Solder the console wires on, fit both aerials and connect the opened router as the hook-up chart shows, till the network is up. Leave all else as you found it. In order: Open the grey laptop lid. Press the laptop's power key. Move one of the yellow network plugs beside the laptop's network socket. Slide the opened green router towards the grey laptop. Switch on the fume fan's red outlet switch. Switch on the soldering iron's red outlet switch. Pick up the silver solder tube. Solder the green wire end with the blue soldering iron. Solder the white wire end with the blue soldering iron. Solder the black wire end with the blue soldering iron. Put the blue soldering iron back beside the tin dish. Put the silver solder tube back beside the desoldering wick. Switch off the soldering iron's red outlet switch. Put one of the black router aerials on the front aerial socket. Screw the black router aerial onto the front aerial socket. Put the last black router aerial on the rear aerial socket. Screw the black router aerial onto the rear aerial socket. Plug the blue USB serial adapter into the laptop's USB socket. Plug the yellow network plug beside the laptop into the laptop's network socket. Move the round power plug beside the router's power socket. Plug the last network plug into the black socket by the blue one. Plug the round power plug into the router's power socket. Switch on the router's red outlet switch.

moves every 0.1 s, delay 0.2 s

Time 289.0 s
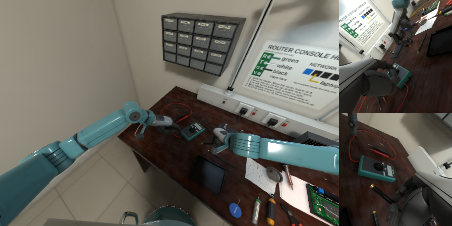C547 R566630315498600501504500600000t518536606i519554608m506544565e635564255 L508623329513599504405514470000t533422595i529390621m505460564e424587282 E503547

B484435448
B484434447
B484434446
B484435447
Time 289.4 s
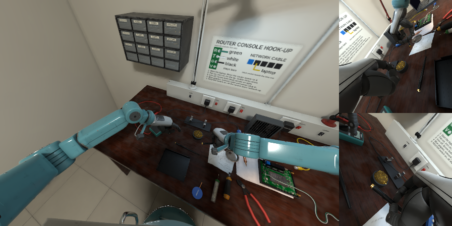C547 R568632312498600501506500600000t518536606i519554608m506544565e637566251 L511625327513599504405514472000t533422595i529390621m505460564e427590282 E503547

B485437449
B486440452
B487444455
B488450459
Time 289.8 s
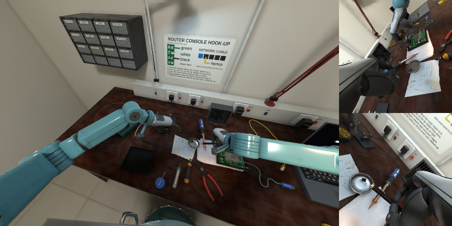C547 R566633315497600501505499600000t518536606i519554608m506544565e634566254 L508625329513599504405514472000t533422595i529390621m505460564e424590284 E503547

B490456464
R499500500 B492462469
B494469475
B495477481
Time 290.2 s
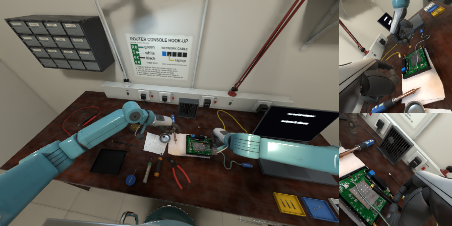C546 R556630317497600501505499600000t518536606i519554608m506544565e622564258 L498622331513599504405514471000t533422595i529390621m505460564e412588285 E503547

B497485488
B499493495
hold
hold
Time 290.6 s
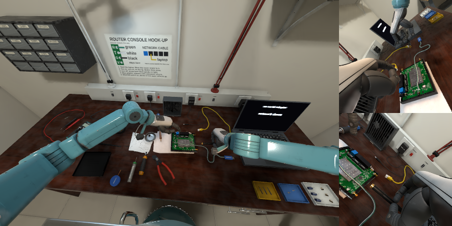C546 R553628319497600501503499600000t518536606i519554608m506544565e618562263 L495620332513599504406514470000t533422595i529390621m505460564e407586284 E503547

hold
hold
hold
hold
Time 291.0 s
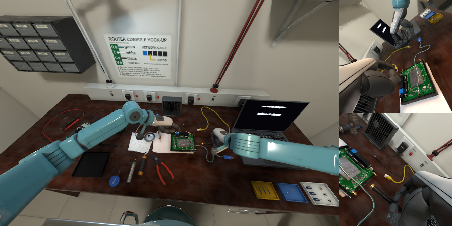C547 R552628319498600501503500600000t518536606i519554608m506544565e618562264 L494620332513599504406514469000t533422595i529390621m505460564e406586284 E503547

hold
hold
Ri501496497m499498499
hold
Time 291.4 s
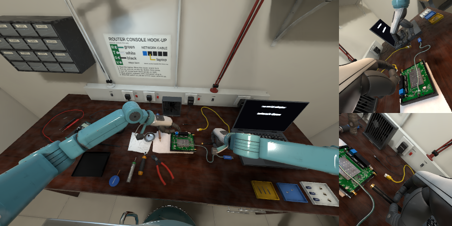C546 R557626318498600501502500600000t518536606i519554608m506544565e623560262 L499619330513599504406514469000t533422595i529390621m505460564e411584281 E503547

hold
Rm500498500
hold
hold
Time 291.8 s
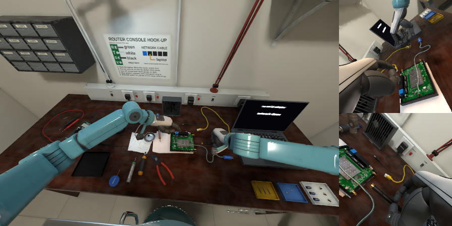C546 R557626318498600501502500600000t518536606i519554608m506543564e622560262 L499619330513599504406514469000t533422595i529390621m505460564e411584281 E503547

hold
hold
hold
hold
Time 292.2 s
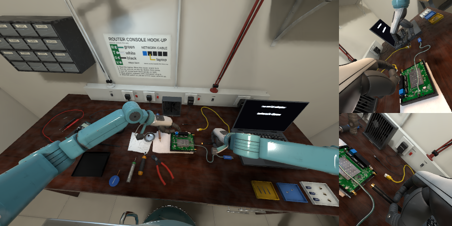C546 R557626318498600501502500600000t518536606i519554608m506541564e622560262 L499619330513599504406514469000t533422595i529390621m505460564e411584281 E503547

hold
hold
hold
hold
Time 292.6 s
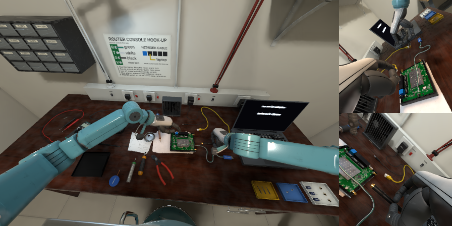C546 R557626318498600500502500600000t518536606i519554608m506541564e622560262 L499619330513599504406514469000t533422595i529390621m505460564e411584281 E503547

hold
hold
hold
hold
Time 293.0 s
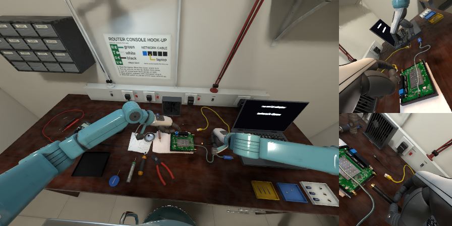C546 R557626318498600500502500600000t518536606i519554608m506541564e622560262 L499619330513599504406514469000t533422595i529390621m505460564e411584281 E503547

hold
hold
hold
hold
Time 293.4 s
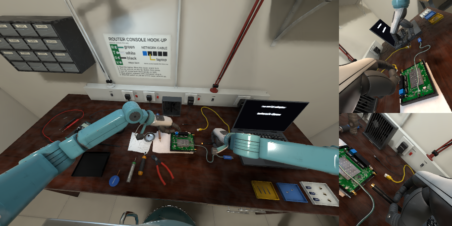C546 R557626318498600501502500600000t518536606i519554608m506541564e622560262 L499619330513599504406514469000t533422595i529390621m505460564e411584281 E503547

hold
hold
hold
hold
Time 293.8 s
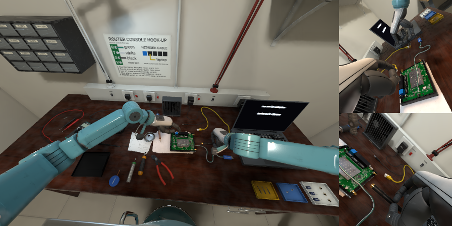C546 R557626318498600501502500600000t518536606i519554608m506541564e622560262 L499619330513599504406514469000t533422595i529390621m505460564e411584281 E503547

hold
hold
hold
hold
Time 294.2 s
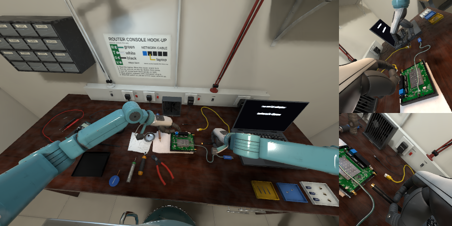C546 R557626318498600501502500600000t518536606i519554608m506541564e622560262 L499619330513599504406514469000t533422595i529390621m505460564e411584281 E503547

hold
hold
hold
hold
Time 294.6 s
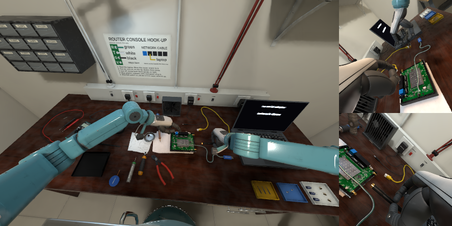C546 R557626318498600500502500600000t518536606i519554608m506541564e622560262 L499619330513599504406514469000t533422595i529390621m505460564e411584281 E503547

hold
hold
hold
hold
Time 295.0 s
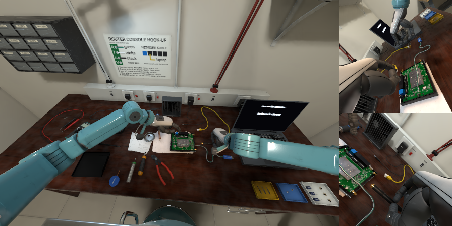C546 R557626318498600501502500600000t518536606i519554608m506541564e622560262 L499619330513599504406514469000t533422595i529390621m505460564e411584281 E503547

hold
hold
hold
hold
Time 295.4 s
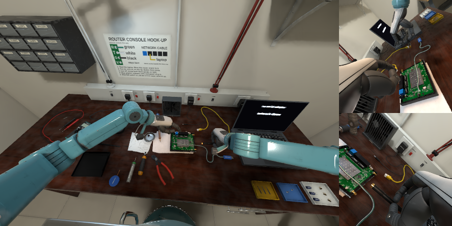C546 R557626318498600501502500600000t518536606i519554608m506541564e622560262 L499619330513599504406514469000t533422595i529390621m505460564e411584281 E503547

hold
hold
hold
hold
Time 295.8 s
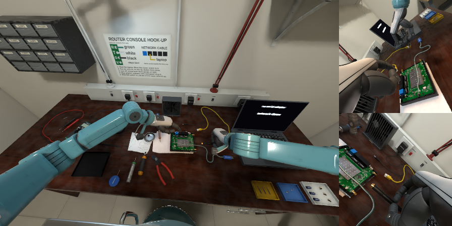C546 R557626318498600501502500600000t518536606i519554608m506541564e622560262 L499619330513599504406514469000t533422595i529390621m505460564e411584281 E503547

hold
hold
hold
hold
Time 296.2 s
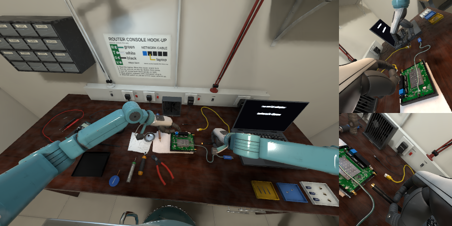C546 R557626318498600500502500600000t518536606i519554608m506541564e622560262 L499619330513599504406514469000t533422595i529390621m505460564e411584281 E503547

hold
hold
hold
hold
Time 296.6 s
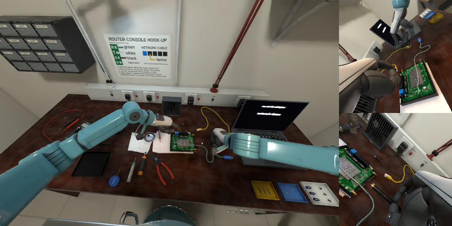C546 R557626318498600501502500600000t518536606i519554608m506541564e622560262 L499619330513599504406514469000t533422595i529390621m505460564e411584281 E503547

hold
hold
hold
hold
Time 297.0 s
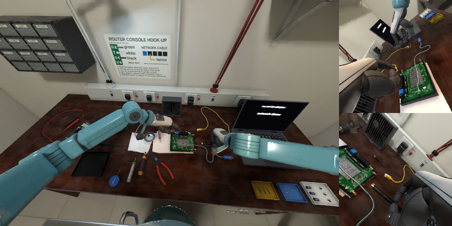C546 R557626318498600501502500600000t518536606i519554608m506541564e622560262 L499619330513599504406514469000t533422595i529390621m505460564e411584281 E503547

hold
hold
hold
hold
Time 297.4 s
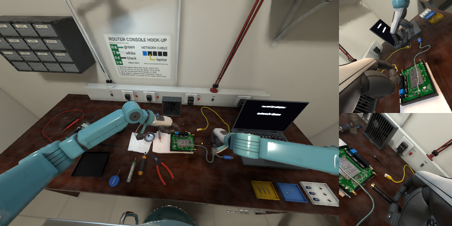C546 R557626318498600500502500600000t518536606i519554608m506541564e622560262 L499619330513599504406514469000t533422595i529390621m505460564e411584281 E503547

hold
hold
hold
hold
